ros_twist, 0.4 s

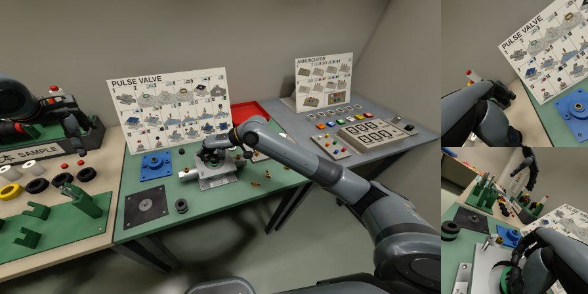R 521 -18 76, 0 30 -95, 32 90 29, 0, tips 17 36 107, 24 52 109, 6 45 65, -13 42 58. L 521 328 234, 1 -1 -100, -97 -26 0, 96, tips 17 13 122, 29 -106 123, 6 -107 125, -18 -107 121. Base. Head -8 45. Camera 131 -11 536, 70 -10 -71, -14 -99 0

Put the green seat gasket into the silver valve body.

right_twist: {linear: {x: -0.001, y: -0.007, z: -0.001}, angular: {x: 0.18, y: -0.02, z: 0.00}}
right_gripper: {position: 0.000}
right_thumb: {thumb_x: 0.000, thumb_y: 0.000, thumb_z: 0.000}
right_index: {index_x: 0.000, index_y: 0.000, index_z: 0.000}
right_middle: {middle_x: 0.000, middle_y: 0.000, middle_z: 0.000}
right_ring: {ring_x: 0.000, ring_y: 0.000, ring_z: 0.000}
left_twist: {linear: {x: 0.000, y: 0.000, z: 0.000}, angular: {x: 0.00, y: 0.00, z: 0.00}}
left_gripper: {position: 0.096}
left_thumb: {thumb_x: 0.000, thumb_y: 0.000, thumb_z: 0.000}
left_index: {index_x: 0.000, index_y: 0.000, index_z: 0.000}
left_middle: {middle_x: 0.000, middle_y: 0.000, middle_z: 0.000}
left_ring: {ring_x: 0.000, ring_y: 0.000, ring_z: 0.000}
cmd_vel: {linear: {x: 0.000, y: 0.000}, angular: {z: 0.000}}
head: {pan: 0.00, tilt: 0.00}
